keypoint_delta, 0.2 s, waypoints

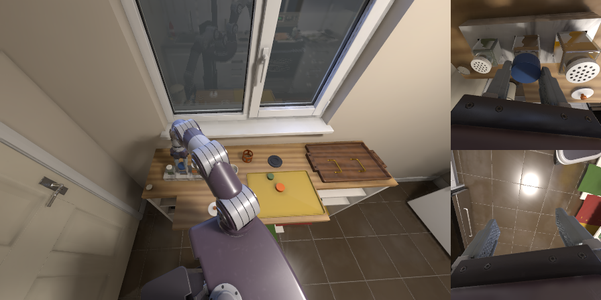R 472 682 -414, 0 100 0, -40 0 92, 94. L -273 788 511, -6 97 -24, 98 1 -22, 47. Base. Head 67 52. Camera 1764, 0 78 62, 100 0 0

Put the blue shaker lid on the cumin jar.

R500500501 L500504499494499501508499498 B500500500 E499500
